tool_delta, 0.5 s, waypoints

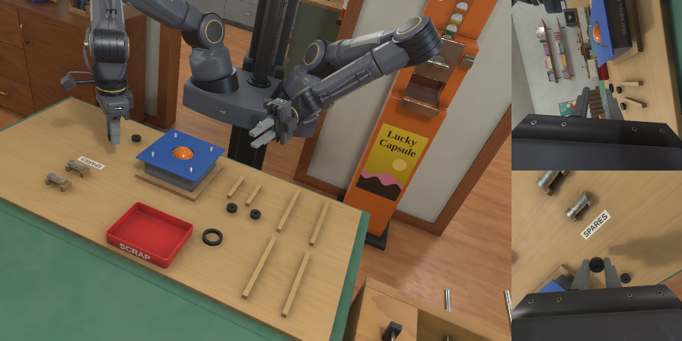R -250 550 803, 0 100 0, -52 0 85, 23. L 95 511 830, -65 22 -73, 30 95 2, 24. Base. Camera 634, 11 59 80, 98 -18 0

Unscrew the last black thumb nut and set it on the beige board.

R504505554500500507477 L593518540523497477500 B500500500
